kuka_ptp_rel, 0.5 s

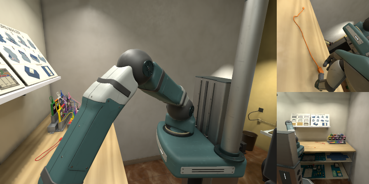R joints -44 52 93 73 168, 360 282 15, -10 8 -99, -59 -81 0, 14, tips 17 26 106, 17 67 107, 6 44 73. Torso joints 650. Base. Camera 274 574 501, -4 -98 -20, -100 4 3

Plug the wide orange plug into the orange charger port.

PTP_REL {A1 0.07, A2 1.73, A3 0.52, A4 -2.25, A5 -0.06}
GRIP(8.6)
SET_thumb({thumb_x 0.6, thumb_y 2.6, thumb_z -0.5})
SET_index({index_x 0.7, index_y -2.7, index_z -0.4})
SET_middle({middle_x 0.0, middle_y -0.2, middle_z -1.0})
